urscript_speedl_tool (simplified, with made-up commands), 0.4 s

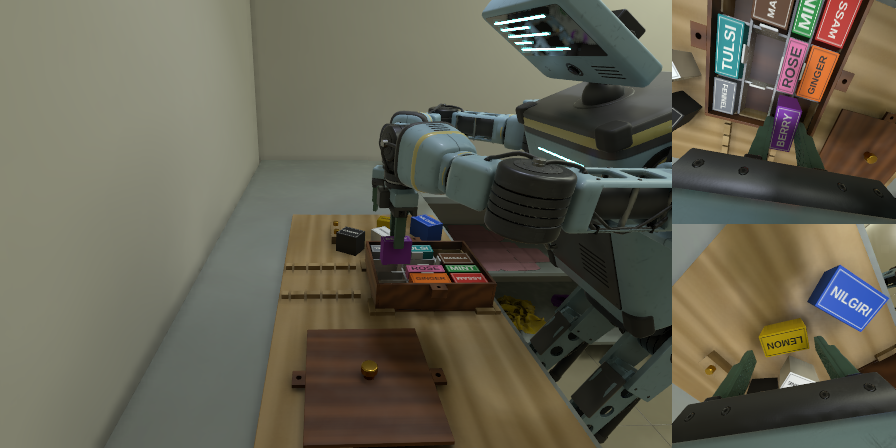R 167 414 1103, 0 100 0, 93 0 -37, 82. L 136 365 788, 1 100 -1, 9 -1 -100, 29. Base. Camera 511, 1 39 92, 100 -2 0

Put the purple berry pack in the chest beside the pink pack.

right: speedl(in_tool([0.000, 0.000, 0.000, 0.00, 0.00, 0.00]), a=5)
right: rq_move(66)
left: speedl(in_tool([-0.010, -0.011, 0.003, 0.01, 0.01, 0.07]), a=5)
left: rq_move(195)
set_base([0.000, 0.000, 0.000])
